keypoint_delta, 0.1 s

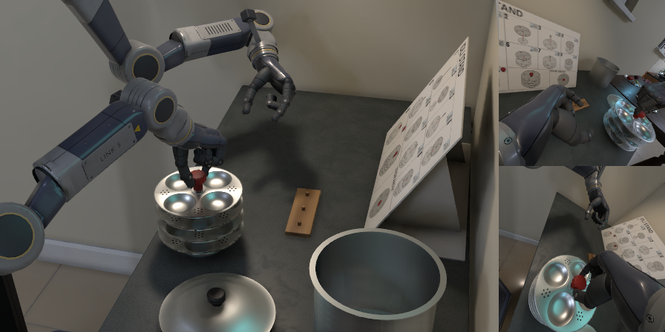R -114 730 1071, 0 100 1, 60 0 80, 14, tips 14 26 124, 15 66 125, 7 45 63, -10 42 57, -21 41 52. L 6 721 1285, -43 50 -75, -87 0 49, 33, tips 15 -14 124, 15 -80 125, 7 -44 74, -10 -40 66, -21 -39 60. Base. Camera 884, -1 55 83, 100 3 0

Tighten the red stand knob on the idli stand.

R500502501503501516498501480t503517496i503484495m500500500r500501499l500501499 L500500500497500502504500498t500500500m500500500r500500500l500500500 B500500500
